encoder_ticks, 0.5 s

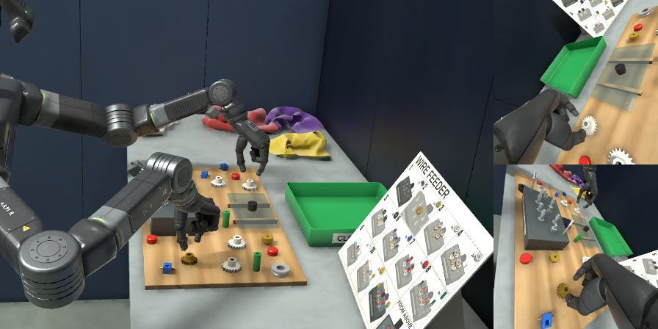R joints 78 57 -60 113 80 -68 5, 500 -186 64, 0 0 -100, 68 73 0, 17, tips 15 24 124, 15 70 126, 6 44 75, -10 41 66, -21 39 60. L joints 76 21 -30 61 51 -80 -16, 703 198 67, 0 0 -100, -84 54 0, 17, tips 15 -24 124, 15 -69 125, 6 -44 74, -10 -40 66, -22 -39 59. Torso joints 179. Base. Camera 340 -1445 762, 19 91 -38, 98 -18 8
2930,2698,1365,3332,2957,1274,2105,17,15,24,124,15,70,126,6,44,75,-10,41,66,-21,39,60,2914,2284,1702,2738,2632,1133,1867,17,15,-24,124,15,-69,125,6,-44,74,-10,-40,66,-22,-39,59,179,0,0,2048

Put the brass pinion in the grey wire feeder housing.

2922,2699,1363,3333,2949,1282,2105,17,15,24,124,15,69,126,6,44,75,-10,41,66,-21,39,60,2908,2285,1702,2738,2631,1138,1865,17,15,-24,124,14,-69,125,6,-44,74,-10,-40,66,-22,-39,59,179,0,0,2048
